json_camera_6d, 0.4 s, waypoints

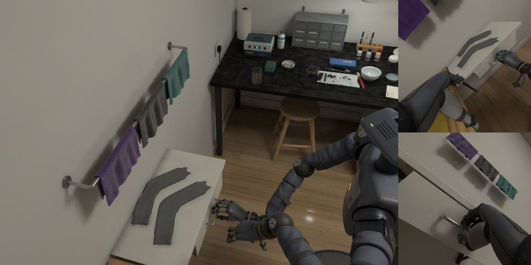R 81 382 1663, -81 19 55, -49 -73 -47, 24, tips 15 29 124, 21 66 125, 4 70 125, -12 69 122, -28 71 109. L 172 379 1245, 6 73 68, 87 29 -39, 96, tips 15 12 123, 21 -106 124, 4 -106 125, -13 -107 122, -28 -104 102. Base. Camera 1458, -6 -73 -68
{"right": {"position": [0.081, 0.382, 1.663], "rotation": [-0.317, 0.652, -0.689, -0.491, -0.734, -0.469], "gripper": 0.024, "thumb": [0.015, 0.029, 0.124], "index": [0.021, 0.066, 0.125], "middle": [0.004, 0.070, 0.125], "ring": [-0.012, 0.069, 0.122], "little": [-0.028, 0.071, 0.109]}, "left": {"position": [0.172, 0.379, 1.245], "rotation": [0.483, -0.613, 0.625, 0.874, 0.291, -0.389], "gripper": 0.096, "thumb": [0.015, 0.012, 0.123], "index": [0.021, -0.106, 0.124], "middle": [0.004, -0.106, 0.125], "ring": [-0.013, -0.107, 0.122], "little": [-0.028, -0.104, 0.102]}, "base": [0.000, 0.000, 0.000]}

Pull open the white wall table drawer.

{"right": {"position": [0.081, 0.382, 1.664], "rotation": [-0.317, 0.652, -0.688, -0.492, -0.734, -0.468], "gripper": 0.018, "thumb": [0.015, 0.031, 0.124], "index": [0.021, 0.064, 0.125], "middle": [0.004, 0.062, 0.126], "ring": [-0.012, 0.064, 0.122], "little": [-0.028, 0.066, 0.109]}, "left": {"position": [0.172, 0.379, 1.245], "rotation": [0.483, -0.613, 0.625, 0.874, 0.291, -0.390], "gripper": 0.096, "thumb": [0.015, 0.012, 0.123], "index": [0.021, -0.106, 0.124], "middle": [0.004, -0.106, 0.125], "ring": [-0.013, -0.107, 0.122], "little": [-0.028, -0.104, 0.102]}, "base": [0.000, 0.000, 0.000]}
